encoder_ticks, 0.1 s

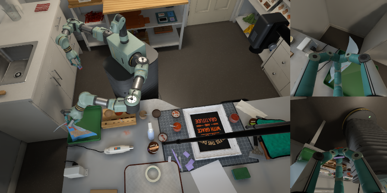R joints 102 70 -87 124 -97 101 48, 369 -262 199, -3 34 -94, -91 38 17, 1, tips 0 -8 146, 7 1 146, -9 7 147. L joints 102 45 -93 99 -138 72 -26, 680 223 266, 74 -11 -66, 20 -90 38, 0, tips 0 7 132, 7 0 132, -4 -5 132. Torso joints 264. Base. Camera 542 931 1280, -30 -44 -84, -76 65 -7
3204,2841,1060,3455,941,3198,2599,1,0,-8,146,7,1,146,-9,7,147,3213,2564,993,3173,478,2870,1748,0,0,7,132,7,0,132,-4,-5,132,264,0,0,2048

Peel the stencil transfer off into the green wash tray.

3204,2841,1060,3455,941,3198,2599,0,0,3,141,-8,-5,137,6,-4,137,3200,2570,991,3182,470,2866,1757,5,0,-6,122,-11,7,117,11,7,116,264,0,0,2048
